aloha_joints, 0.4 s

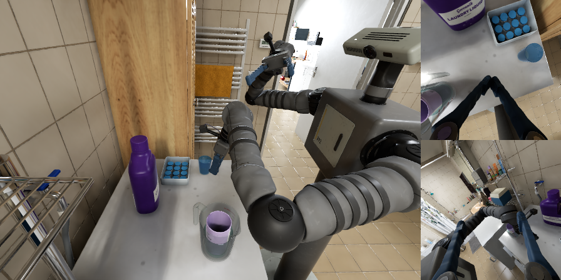R joints 68 44 -14 142 -108 81 27, 343 -54 499, 35 91 -21, 84 -41 -37, 124. L joints 82 26 -77 113 -145 116 22, 498 28 151, 24 -11 -96, -39 -92 0, 0. Camera 499 613 627, 3 -86 -50, -100 -6 5
[1.429, 0.460, -1.336, 1.969, -2.533, 2.021, 0.382, 0.00, 1.191, 0.762, -0.239, 2.485, -1.893, 1.415, 0.473, 1.00]

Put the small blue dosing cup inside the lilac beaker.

[1.458, 0.123, -1.401, 1.537, -2.476, 2.009, 0.310, 0.00, 1.189, 0.762, -0.237, 2.486, -1.892, 1.414, 0.472, 1.00]
